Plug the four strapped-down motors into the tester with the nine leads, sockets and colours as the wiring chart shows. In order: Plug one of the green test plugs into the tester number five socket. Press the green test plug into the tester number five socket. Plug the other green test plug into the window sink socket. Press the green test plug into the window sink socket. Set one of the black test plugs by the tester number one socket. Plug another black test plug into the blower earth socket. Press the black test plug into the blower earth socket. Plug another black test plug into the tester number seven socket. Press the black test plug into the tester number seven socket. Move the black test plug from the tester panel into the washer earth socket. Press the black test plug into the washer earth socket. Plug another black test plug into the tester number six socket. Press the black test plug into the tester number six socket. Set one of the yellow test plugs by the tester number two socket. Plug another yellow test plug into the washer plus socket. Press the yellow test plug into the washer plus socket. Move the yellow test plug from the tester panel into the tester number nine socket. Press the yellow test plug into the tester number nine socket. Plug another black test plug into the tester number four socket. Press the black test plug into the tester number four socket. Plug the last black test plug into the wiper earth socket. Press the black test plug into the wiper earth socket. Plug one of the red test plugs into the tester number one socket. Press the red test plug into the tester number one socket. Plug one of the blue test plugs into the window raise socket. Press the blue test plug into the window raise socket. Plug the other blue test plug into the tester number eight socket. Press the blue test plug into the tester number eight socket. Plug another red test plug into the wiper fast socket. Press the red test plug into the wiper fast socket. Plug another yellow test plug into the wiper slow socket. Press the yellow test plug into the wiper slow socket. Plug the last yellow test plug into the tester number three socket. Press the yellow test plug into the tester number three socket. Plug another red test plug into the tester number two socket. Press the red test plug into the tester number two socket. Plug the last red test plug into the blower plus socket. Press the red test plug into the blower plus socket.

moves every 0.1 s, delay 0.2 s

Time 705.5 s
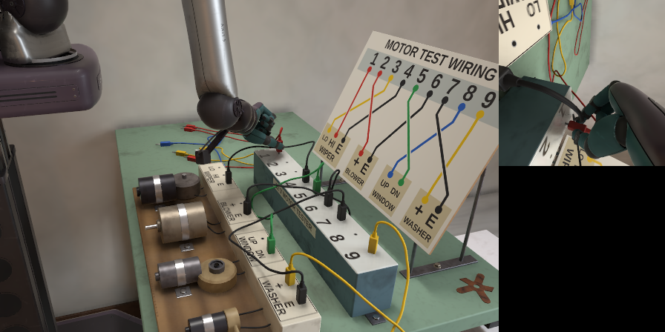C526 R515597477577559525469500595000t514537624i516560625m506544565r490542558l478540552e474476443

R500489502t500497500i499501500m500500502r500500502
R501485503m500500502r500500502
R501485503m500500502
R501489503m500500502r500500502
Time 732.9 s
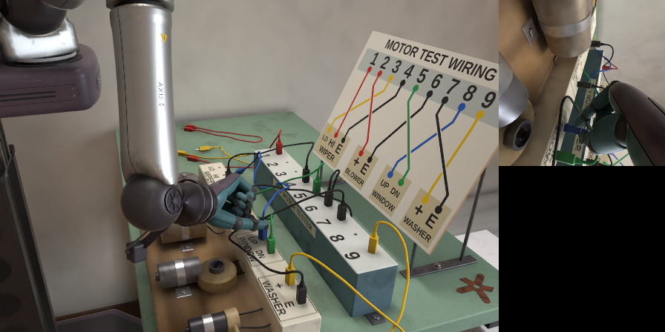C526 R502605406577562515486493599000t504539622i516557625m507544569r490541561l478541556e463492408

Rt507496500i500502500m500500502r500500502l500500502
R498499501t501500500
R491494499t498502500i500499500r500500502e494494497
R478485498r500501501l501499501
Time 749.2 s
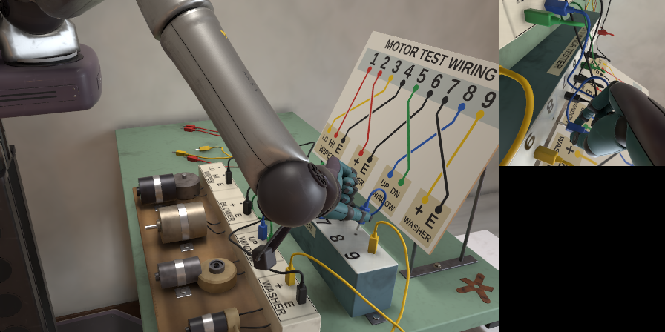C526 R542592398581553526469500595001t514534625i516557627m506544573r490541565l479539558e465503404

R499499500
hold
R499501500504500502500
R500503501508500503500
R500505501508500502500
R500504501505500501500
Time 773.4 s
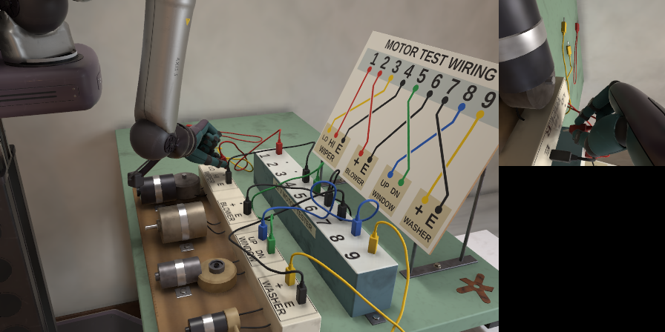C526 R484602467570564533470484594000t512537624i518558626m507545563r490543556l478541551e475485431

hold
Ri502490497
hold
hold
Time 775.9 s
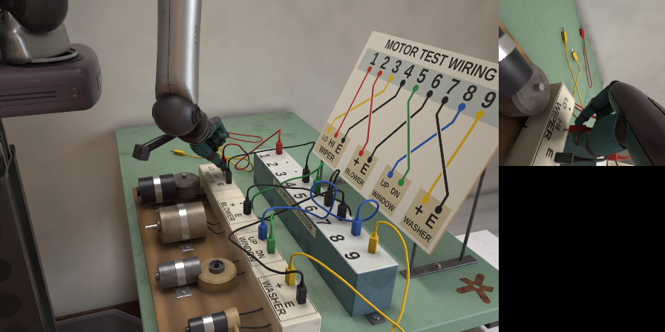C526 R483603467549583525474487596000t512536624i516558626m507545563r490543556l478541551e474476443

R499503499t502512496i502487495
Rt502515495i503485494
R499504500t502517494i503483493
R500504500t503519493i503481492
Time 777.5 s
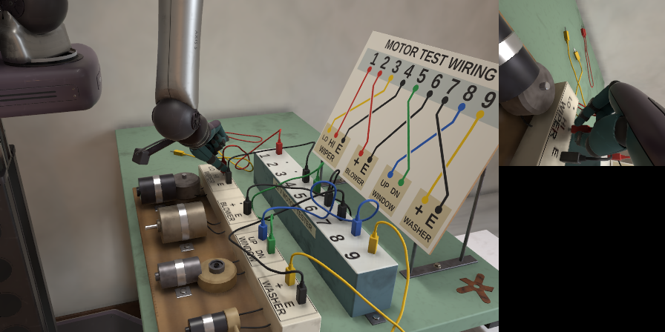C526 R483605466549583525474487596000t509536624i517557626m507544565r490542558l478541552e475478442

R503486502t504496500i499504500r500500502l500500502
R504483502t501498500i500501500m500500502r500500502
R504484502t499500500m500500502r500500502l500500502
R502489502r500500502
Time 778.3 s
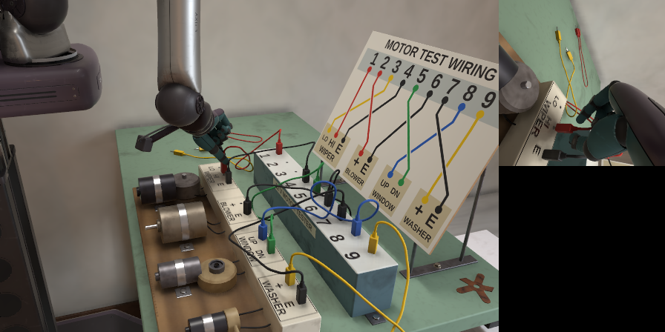C526 R485599467549584525474487596006t515531624i516562626m507544573r490540565l478539559e472472445

hold
Rt500505500i500494500
hold
Rt500505500i501494500
Rt500505500i501494500
Rt500504500i501494500
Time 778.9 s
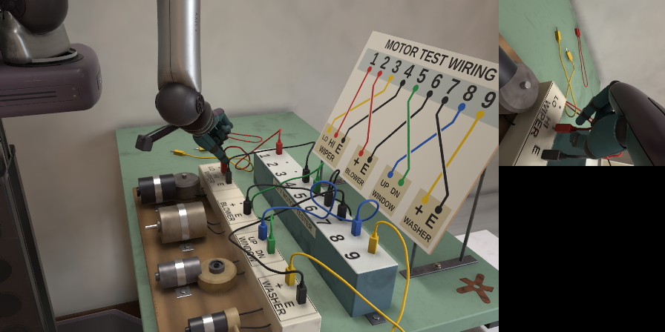C526 R485599467549583525474487596000t515535624i516557626m507544574r490540566l479539559e472472445

hold
Rt501508498i502490497
Rt502515495i503484494m500500497r500500497l500500498
Rt502520492i503479491
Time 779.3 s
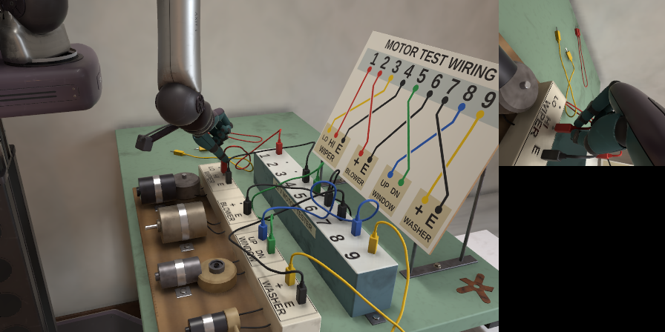C526 R485599467549583525474487596000t515537625i516555626m507544574r490540566l479539559e472472445

Rm500500497r500500497l501500497
Rm500500497r500500497
R499501499t502518493m500500497r500500497l501500498
R499503499m500500497r500500497l500500498
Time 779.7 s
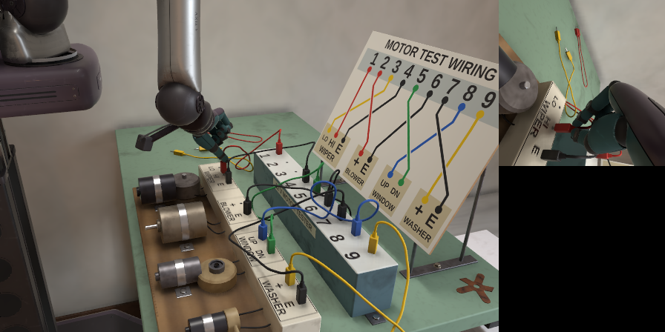C526 R485599467549583525474487596000t515539624i519553626m507544571r490540563l479540557e472472445

R499506499
R499508500m500500497r500500497l500500498
R499510500
R499511499m500500497r500501498l500501498
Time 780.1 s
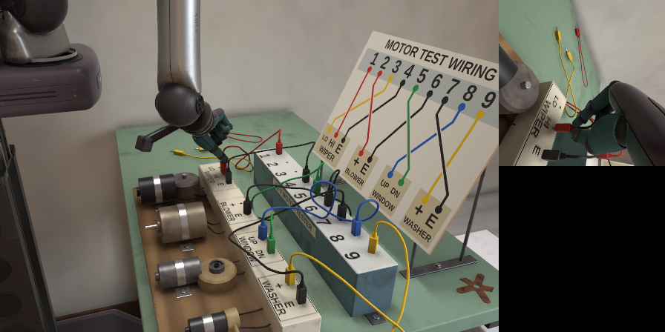C526 R485600467549583525474486596000t514539624i519553626m507544567r490540560l479540554e472473445

R499511499
R500511498m500501498r499501499l500501499
R499510498
R500511498
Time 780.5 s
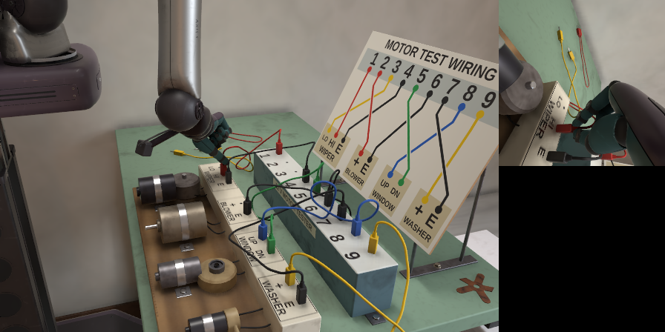C526 R485602468549583526474486595000t512540624i519553626m507544564r491541557l479541552e474475444

Rr500501499l500501499
R500510498
Rt505512496i500485494r500502499
Rt505507498i499490496m500500502r500501501l500500501
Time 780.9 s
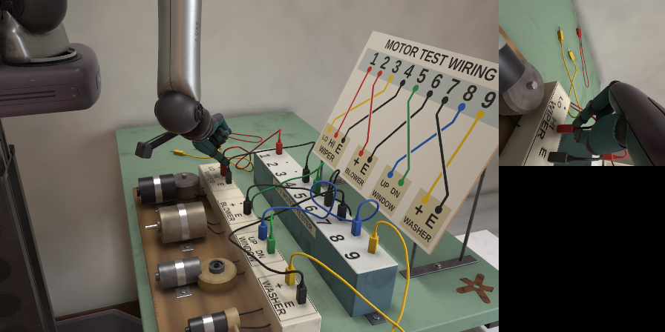C526 R485602468550583526474486595000t511540624i519553626m507545563r490541556l478542551e474475444

Ri500489496m500499503r500500503l501499502
hold
R501508499i502489497m500499502
R500505499t506503499i501494498m500500503r500500502l500500502
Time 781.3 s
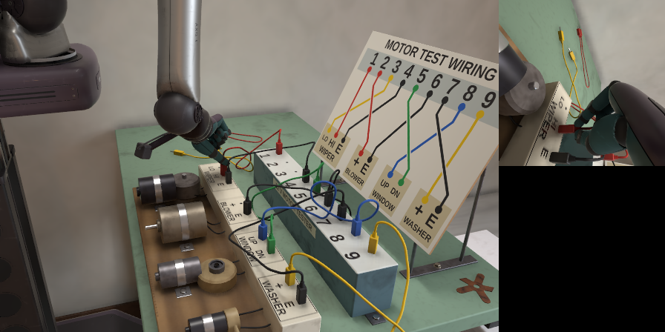C526 R484602467550583526474486595000t509539624i516554626m507544566r490542559l479541553e474476443

R499502500t506496500i500502499m500500506r500498503
R499500500t505492500i498512500m500500506r500498504l500498505
R499498500t505492501i499511499m500500506r500498504
Rt503493501i499511498
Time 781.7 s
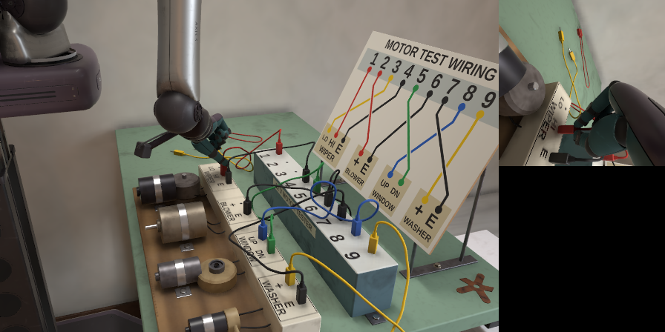C526 R484602468549583525474486596000t513535624i516556627m507544571r490540562l478540556e474475444

R498498500i500504499r500500502l500500502
Rt500499500i500501500
R495498499t499501500i500498501r500501501
R484489496i500498500r500501501
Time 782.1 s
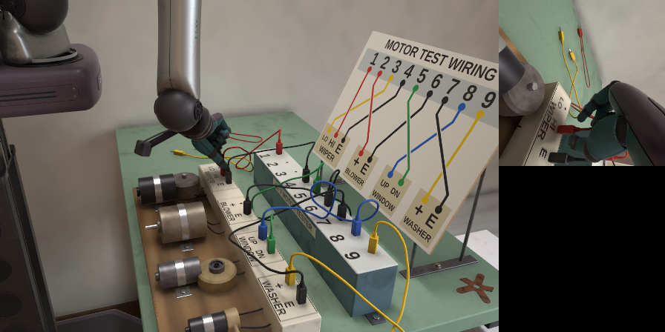C526 R484602468549583525474487596010t516529625i515565625m507544575r490540565l478539559e473474444

R473479494500501501500
R470473500498504506500
R474475510496507512500
R480484522495510518500
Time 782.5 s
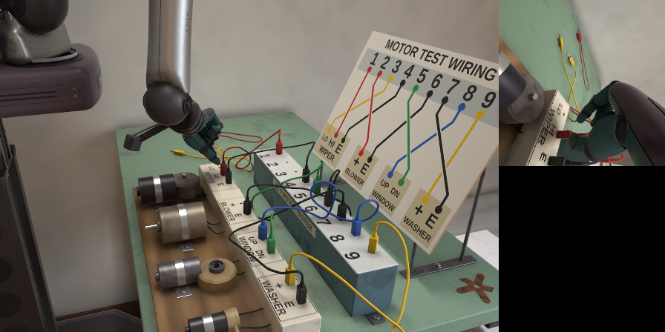C526 R477596466548584524476487596008t515530625i515563625m507544575r490540566l478539560e469469444

R485494531494511520500
R488501536495511521500
R490505537496511521500
R491507537497511522500
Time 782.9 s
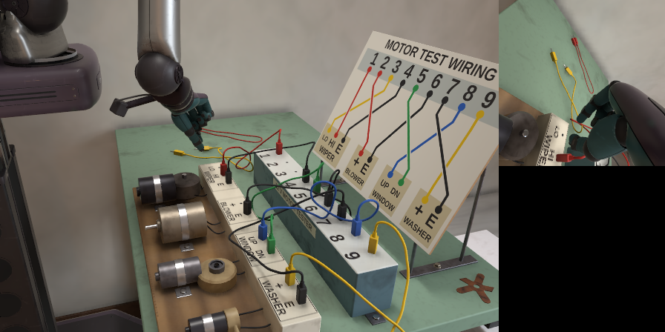C526 R471593475531594513490490599008t515530625i515563625m507544575r490540566l478539560e464460456

R491508537497511522500
R492509537498511522500
R492510537499511522500
R493511536500511521500
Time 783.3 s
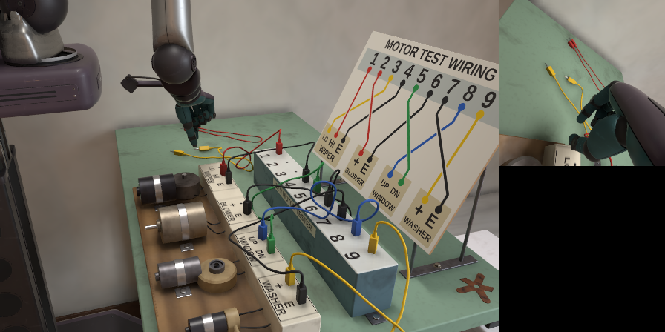C526 R467596487506600507505493600008t515530625i515563625m507544575r490540566l478539560e464460466

R493512535500511521500
R493513535502511522500
R493514535503511522500
R493516534504510522500
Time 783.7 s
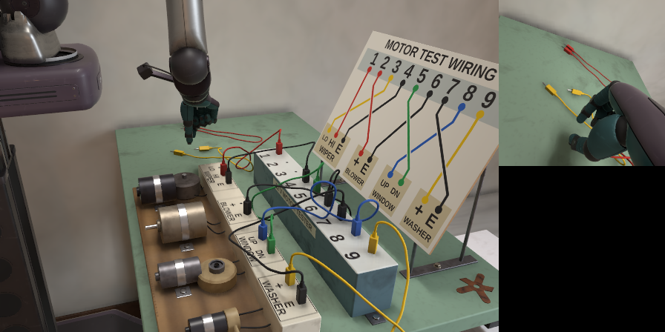C526 R464600500482598507520496598008t515530625i515563625m507544575r490540566l478539560e467464473

R493518533504510521500
R493521531505510521500
R494524528506510521500
R495528522507510520500
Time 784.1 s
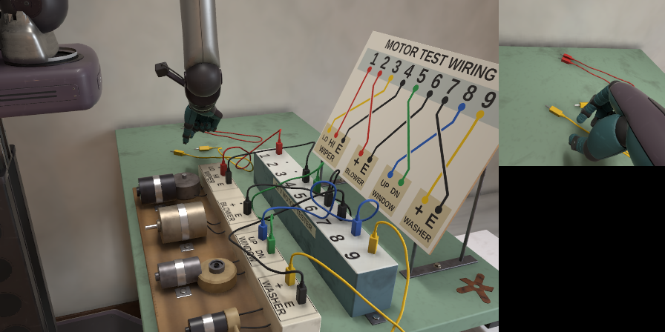C526 R461606512458590515532499595008t515530625i515563625m507544575r490540566l478539560e474474478

R497530516507510519500
R498522509505507513500
R498512503
hold
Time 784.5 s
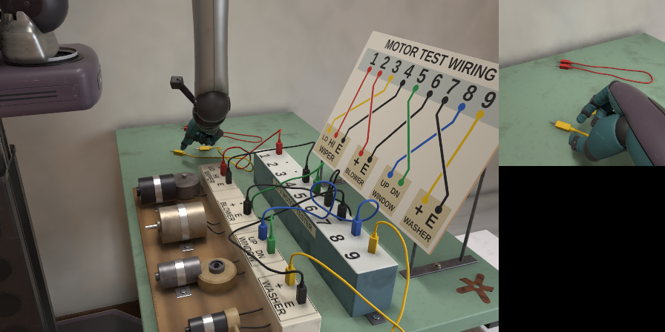C526 R459615519442577526542501591008t515530625i515563625m507544575r490540566l478539560e482490478

hold
hold
R493503507
R487506513
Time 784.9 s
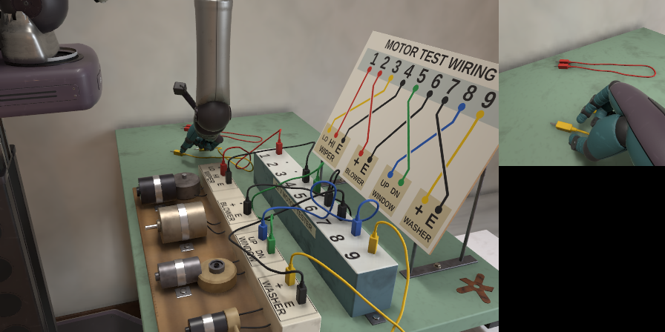C526 R459616519441576528543501590008t515530625i515563625m507544575r490540566l478539560e482492478

R484511514
R488514510501501500500
R493515504
R497512501
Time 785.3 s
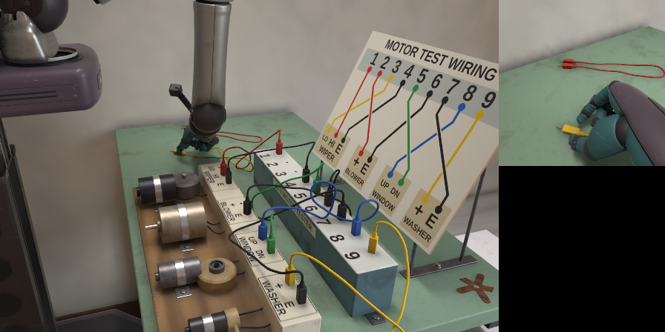C526 R455619523441576528543500590008t515530625i515563625m507544575r490540566l478539560e483495480

R499507500
hold
hold
hold
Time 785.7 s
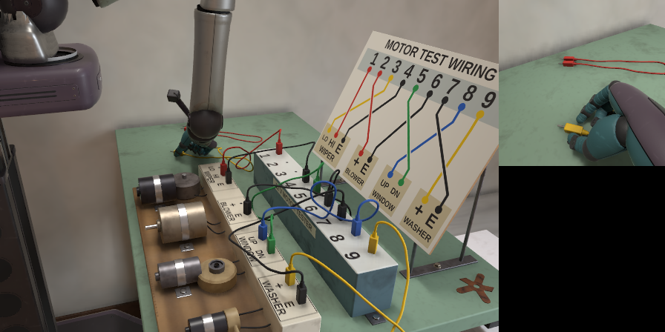C526 R454621524441575529544499590008t518530625i516562625m507544575r490540566l478539560e484498480

R498505499t497505500i499497501
hold
Ri500496500
hold
Rt499519493i502482493m500500498r500500499l501500499
Rt502534484i506467483m500500497r500500497l501500497
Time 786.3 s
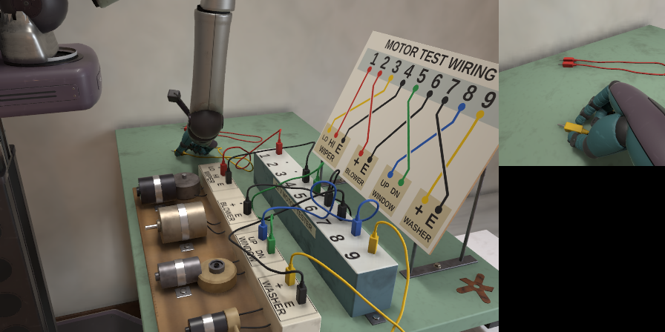C526 R455621524441575530544499590004t518533625i516560626m507544575r490540566l478539560e484498480

Rt504542475i509459473m500500497
Rt504540476m500500497r500500497
Rt504539477i509460474m500500497r500500497l501500498
Rm500500497l501501498
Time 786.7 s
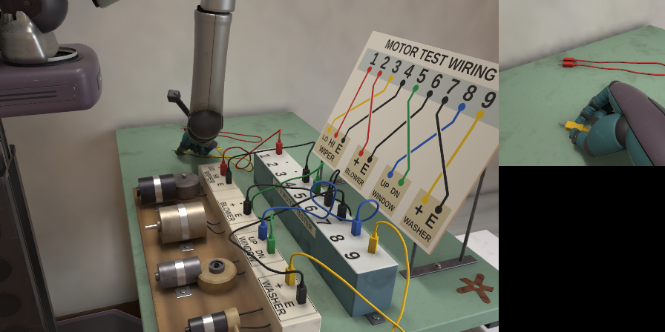C526 R455621524441575530544499590000t517538623i516558625m507544572r490540563l479539557e484498480

Rt504537478i509460475m500500497r500500497l501501498
Rt503536480i508461477m500500497r500500497l500500498
Rt503534481i508463478m500500497l500500498
Rt503533482i507464479m500500497r500501497l500500498
R497502497498499499500t503531484i507465481m500500497l500501498
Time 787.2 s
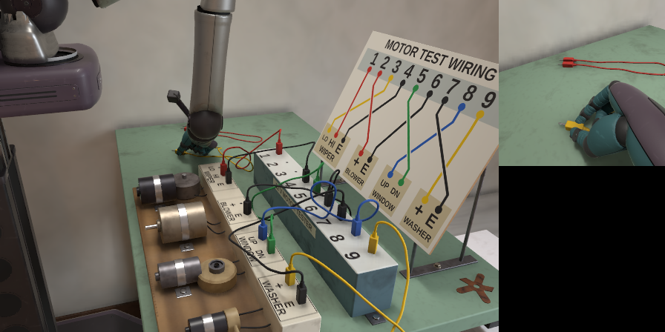C526 R455621524441575530544498590000t517538623i516558625m507544567r491540559l479540554e484498479

R498490496497498497500t502530485i506466482m500500497
R498476495496497495500i506467482m500501498r499501499
R501465494495494490500t502526488i506470485l500501499
R502462492493492485500t501519492i504476490m500501499r499501499
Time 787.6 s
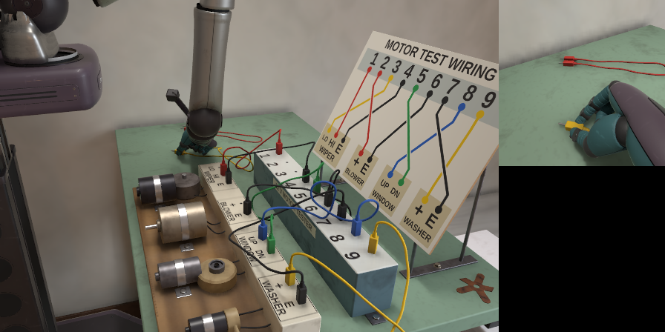C526 R454619523443577527543500591000t517538623i516558625m507545563r490541557l479541552e483494480

R504464489492490482500t501521491i505475489r500501499
R504466486492490480500t501523490i505473487r500502499
R505468483493490480500
R506469481494490480500
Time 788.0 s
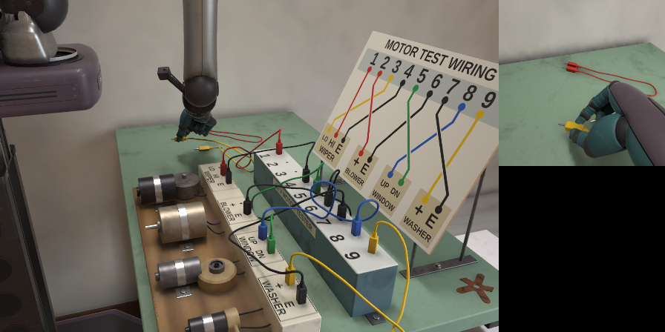C526 R456607519457589515533500594000t517537624i516558625m507545562r490542556l478542551e473475482

R507472479494489480500t502525489i505473486
R508474476495489479500i505472486
R509477474495489479500
R509479473496490479500t501524489i505474487
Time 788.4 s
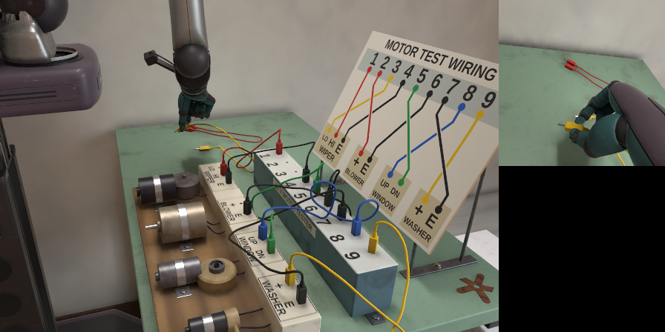C526 R460597512479598505521500598000t517537624i516557625m507545562r490543556l478542551e462460481

R510483471497490479500t500517494i503481492
R510486470498490479500t500511496i503486495
R510489468498490479500
R510491467498490479500t500512496
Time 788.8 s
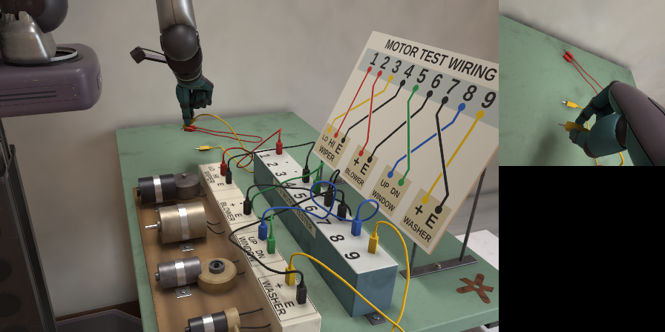C526 R464591503504600500509500600000t517536624i516557625m507545562r490543556l478542551e454453477

R510495466499490478500t500514495i502485494
R511497465500490478500t501515494i502483493
R510500465501489478500t501516494
R511501465501489479500t501517494i502483493
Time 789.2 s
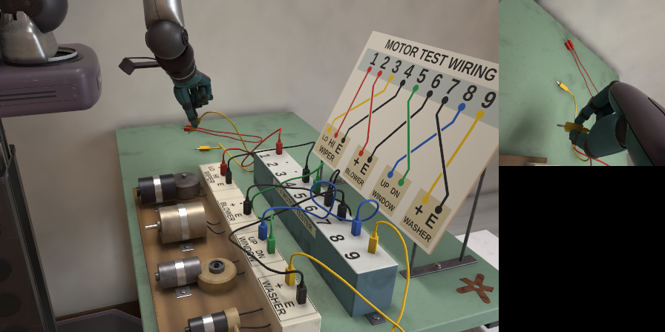C526 R469589492528596501497500600001t517536624i517557625m507545562r490543556l478542551e454451473

R510504465502489479500t502518494i502481492
R510508466502490479500
R508516471503490478500
R505524477504490478500
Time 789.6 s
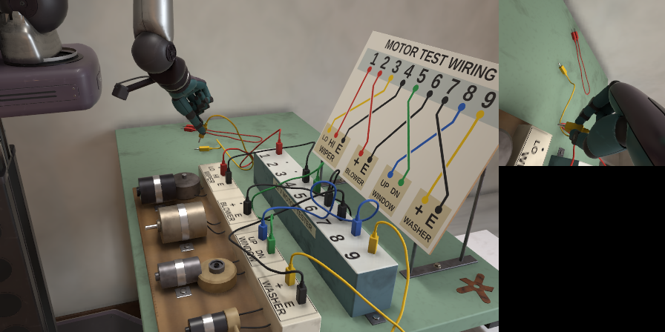C526 R474590480551586508485500599000t517536624i517557625m507545562r490543556l478542551e462458465

R504530486505490479500t502517494i502482493
R505530494505490480500
R511522501504493485500t502516494i502483493
R515512505502496491500
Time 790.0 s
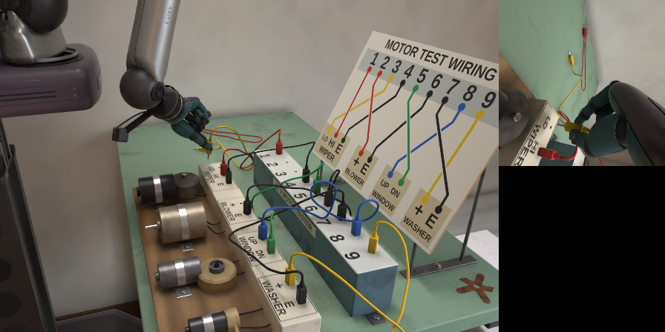C526 R477598475568570520473500596000t517536624i517557625m507545562r490543556l478542551e476477453

R513504504t501515495i502484494
R507501503
Rt501514495
Ri502485494
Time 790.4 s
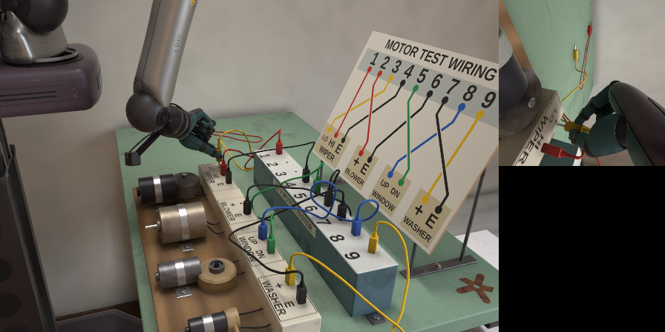C526 R481601476573565523469500595000t518536624i517557625m507545562r490543556l478542551e479482452

hold
Ri502486494
R498500500
R497500501
R496500502t501515495i502484494
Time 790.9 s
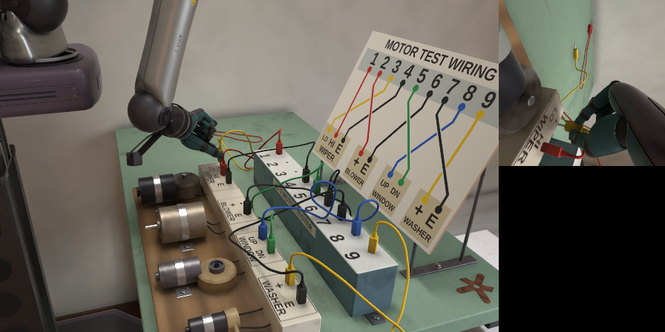C526 R482601476573565523469500595001t518536624i517557625m507545562r490543556l478542551e479482452

R497501502t502517494i503483493
R498503501i503482493
R499505500
R499505500
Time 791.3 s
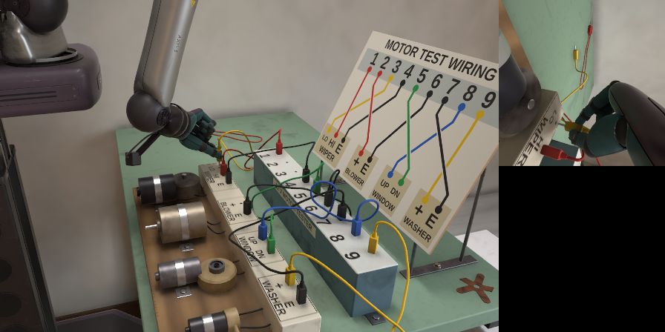C526 R481601477573565523469500595000t518536624i517557625m507545562r490543556l478542551e480483452

hold
hold
Ri502482492
Rt503521492i503479491
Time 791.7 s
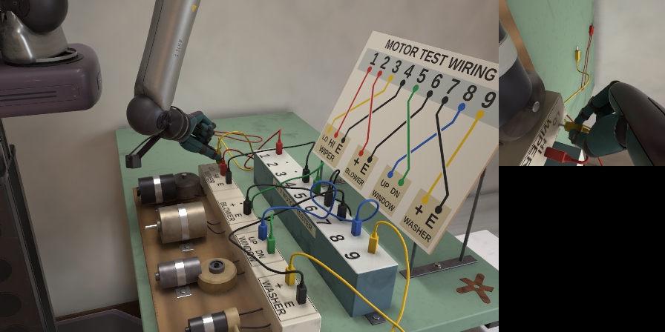C526 R481603477573564523469500595000t518536624i517557625m507545562r490543556l478542551e480484452

Rt503524490i503476488
Rt503522491i504479490
R499500500t502518493i503482492
R499500499t503520493i503481492
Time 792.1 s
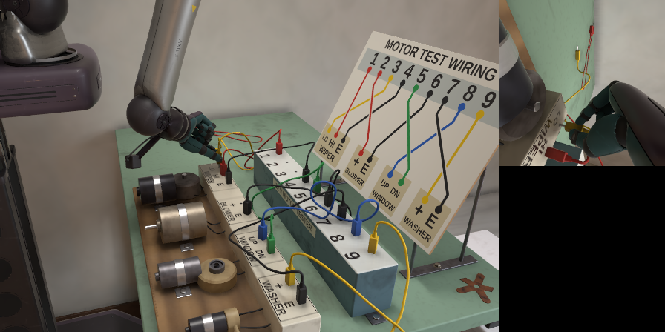C526 R481603477573565523470500595000t518536624i516557625m507545562r490543556l478542551e480484452

R499500498t503521492i503478491
R499500498t503518494i503482493
R499502497t502519492i500479490
R499502498t502517493i503482492
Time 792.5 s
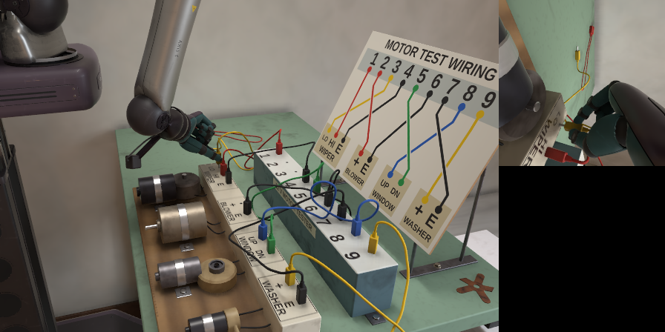C526 R481603477573565523469500595000t518536624i518557625m507545562r490543556l478542551e480484452

R499503499t502519493i503481492
R499503499t502521492i502479491
R499504499t502523491i501476489
R500505498t503524490i499475487
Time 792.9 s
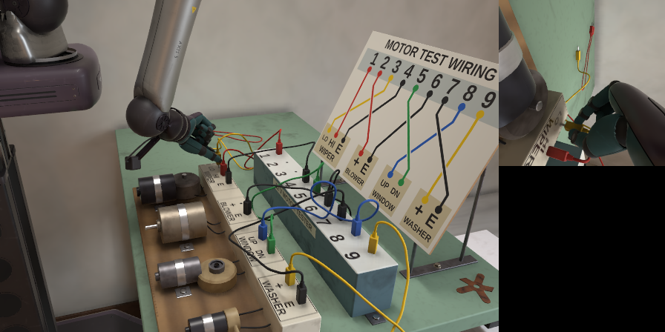C526 R481603477573564524469500595000t519536624i521557625m507545562r490543556l478542551e481485451

R500505498
Ri502476488
Rt505524490i505477490
hold
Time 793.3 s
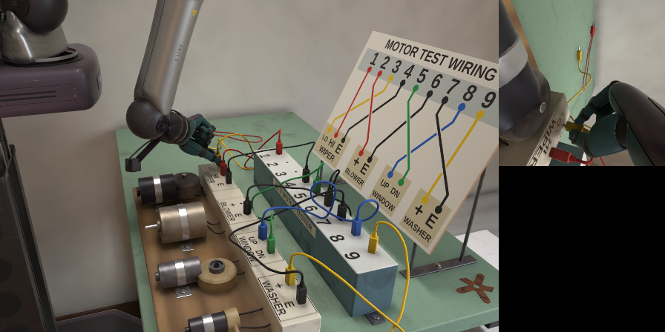C526 R481604476573564524469500595000t517536624i516557625m507545562r490543556l478542551e481486451

hold
Rt502512496i502488496
R499501500t500499500i500499500
R499500500t500497500i500502500
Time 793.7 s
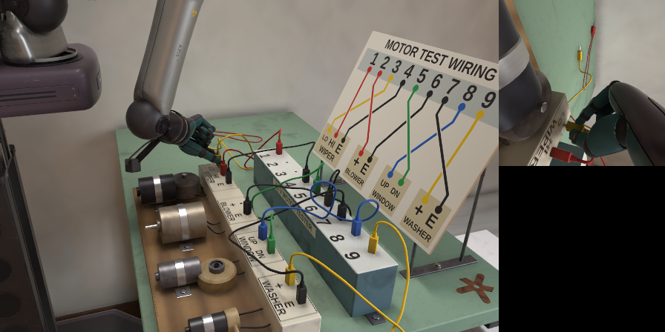C526 R480604476573564523469500595000t517536624i516557625m507545562r490543556l478542551e481486451

R500499500t501497500i500502499
R501494500t501498500
R501489500
R501487501
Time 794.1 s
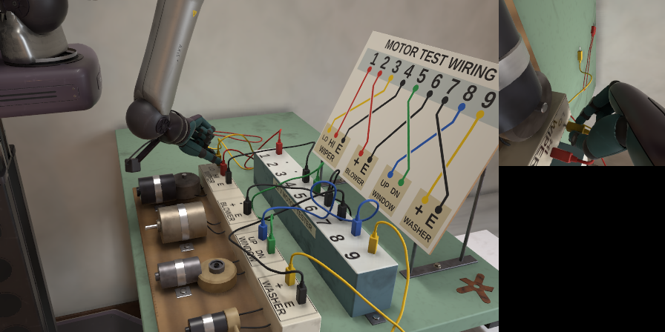C526 R481604477573565523470500595004t517533624i516560625m507545562r490543556l478542551e481485451

R501488501
R501492500t499499500m500499504r500498504l500499503
Rt498499500i499501501m500500505
Ri500502501m500497506r500498507l501498506
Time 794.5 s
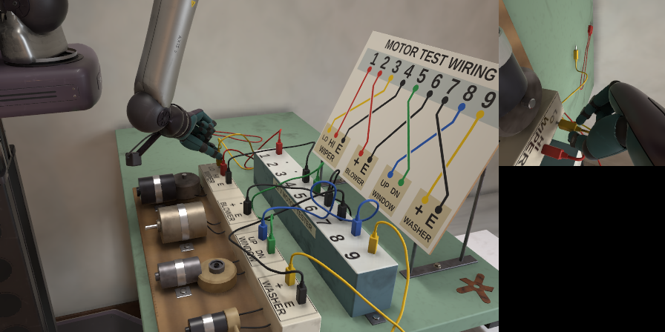C526 R481600477573565523469500595005t518533624i516560625m507545562r490543556l478542551e479481452

R499499500m499499506r500500504l501499504
Rt499500500m499500504r500500504l500500503
Rm499501504r500500502l500500502
Rr500500502
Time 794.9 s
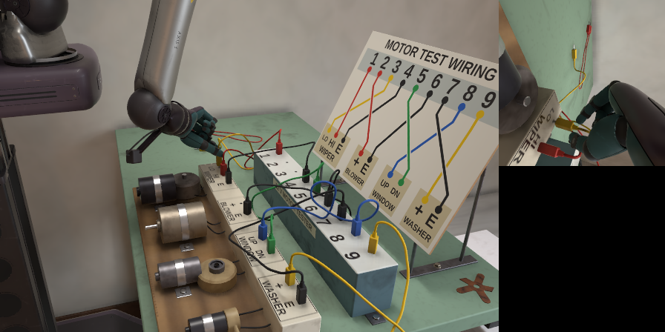C526 R481600477573565523469500595006t516532624i516562626m507543570r490541562l479540557e479481452

Rt500505500i500495500m500500503r500499503l501499502
Rr500499502
Ri500494500
Rt500504500i501494500
